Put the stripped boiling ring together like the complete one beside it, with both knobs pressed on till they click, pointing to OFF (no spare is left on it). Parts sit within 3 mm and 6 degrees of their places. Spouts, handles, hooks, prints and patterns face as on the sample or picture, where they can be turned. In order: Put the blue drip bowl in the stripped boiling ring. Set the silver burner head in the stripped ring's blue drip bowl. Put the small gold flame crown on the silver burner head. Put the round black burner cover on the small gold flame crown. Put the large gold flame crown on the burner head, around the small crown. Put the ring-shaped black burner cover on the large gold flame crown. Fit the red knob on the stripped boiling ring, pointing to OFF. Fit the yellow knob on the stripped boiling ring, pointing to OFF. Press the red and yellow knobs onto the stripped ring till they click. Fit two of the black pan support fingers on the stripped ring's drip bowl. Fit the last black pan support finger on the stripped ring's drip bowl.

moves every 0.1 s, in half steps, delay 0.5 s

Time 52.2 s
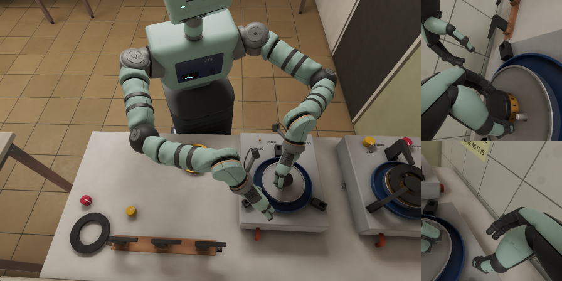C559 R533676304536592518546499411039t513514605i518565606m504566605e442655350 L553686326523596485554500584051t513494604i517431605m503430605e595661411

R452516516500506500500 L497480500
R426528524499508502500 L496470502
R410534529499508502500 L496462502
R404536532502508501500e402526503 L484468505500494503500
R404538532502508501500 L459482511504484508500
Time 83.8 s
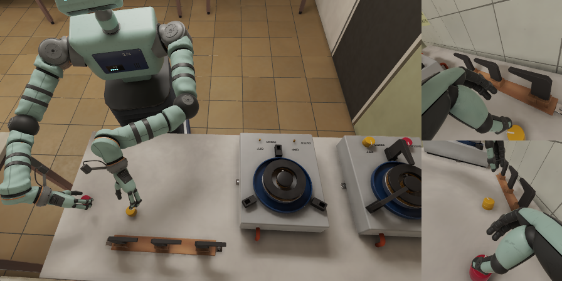C559 R378709320525588539585499447041t513512605i518566605m503566605e318678381 L423692311475588461416500554043t513488605i518433606m503433605e472664387

hold
hold
hold
R500496500t500497500i500504500m500504500 L503516502t500504500i500496500m500496500
R497498500500502500500t500496500 L500536503
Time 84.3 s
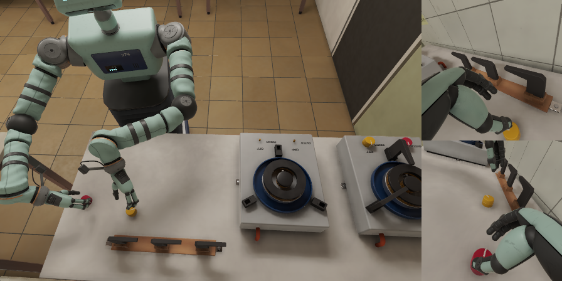C559 R375709320525588539584500446041t513512605i518566605m503566605e315678382 L421692311474588461416500554043t513488605i518433606m503433605e470664387

R497498500i500504500m500504500 L499552502
L498562499
L500556500
R502496504 L500540503499502502500
L500520503
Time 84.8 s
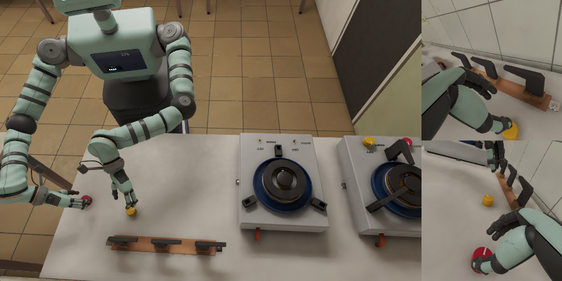C559 R374709320525588539584500446042t513512605i518567605m503567605e315678382 L420693311475588461416500554044t513489605i518433606m503433605e470664387

hold
hold
hold
L503496502
hold
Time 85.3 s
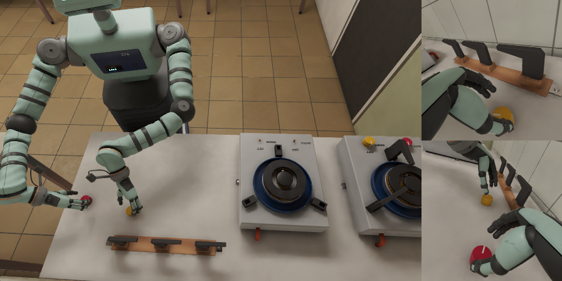C559 R374709320526588539584500445050t513508605i518570605m503571605e315678382 L419707310474588461416500554050t513492605i518430606m503429605e468672389

hold
L503496502
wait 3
R500514503 L499514504
R499530504 L498530506
R499534504 L498534503e489508501
R500530503 L500530503
R500518503 L502516504
